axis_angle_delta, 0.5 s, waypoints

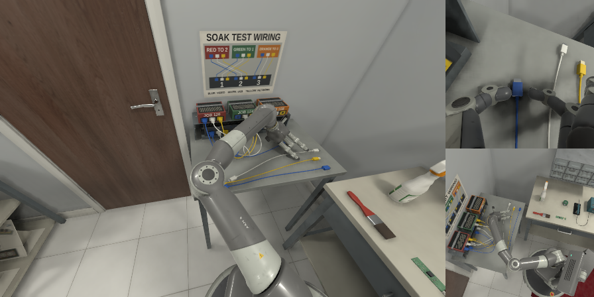R 761 50 18, 38 -52 -77, -72 -69 11, 30, tips 0 -27 158, 30 125 157, 0 25 160, -30 122 159. Base. Head 17 41. Camera 38 207 559, 71 20 -67, 28 -96 1

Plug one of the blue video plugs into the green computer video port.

position: 0.0 0.0 -1.3; rotation: 0.01 -0.39 0.92 0.4; gripper: 3.0; thumb: 0.0 0.0 0.0; index: 0.0 0.0 0.0; middle: 0.0 0.0 0.0; ring: 0.0 0.3 -0.3
base: 0.0 0.0 0.0
